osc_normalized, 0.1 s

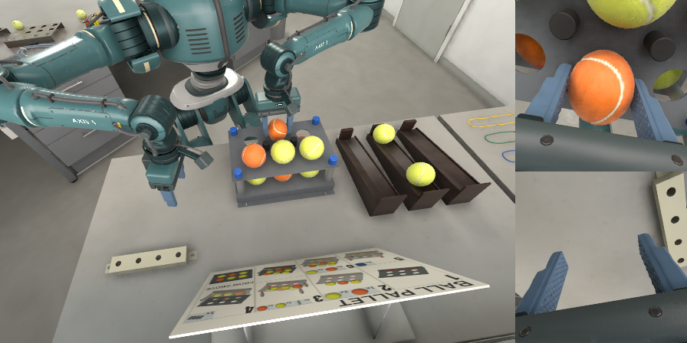R 399 -302 161, -8 -12 -99, 80 -60 0, 70. L 368 22 140, 0 1 -100, -46 -89 -1, 57. Base. Camera 791 -307 626, -53 31 -79, 57 82 -6

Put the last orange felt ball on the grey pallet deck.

[0.000, 0.000, 0.000, 0.000, 0.000, 0.000, -0.27, 0.001, 0.001, -0.003, 0.000, 0.000, 0.000, -0.01, 0.000, 0.000, 0.000]
